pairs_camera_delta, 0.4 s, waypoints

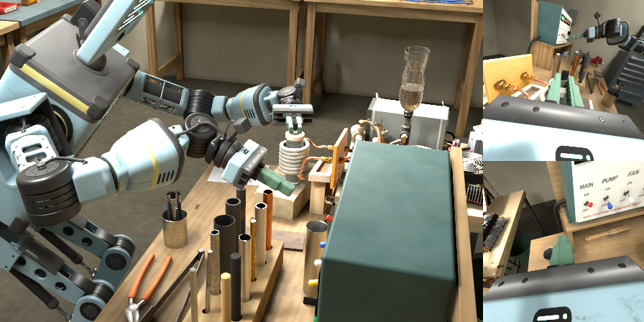R 90 54 1175, 85 51 -12, -35 39 -85, 0. L 144 -86 1604, -1 45 -89, -100 -1 0, 12. Base. Camera 865, 1 -89 -45

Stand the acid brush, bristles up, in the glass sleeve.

R: position x=-2 y=+41 z=-93 rotation rx=-0.5 ry=+12.9 rz=+2.9 | L: position x=+0 y=+0 z=+0 rotation rx=-0.1 ry=-0.1 rz=+0.4 grip=-12 | base forward=-1 left=+0 turn_left=+0.0
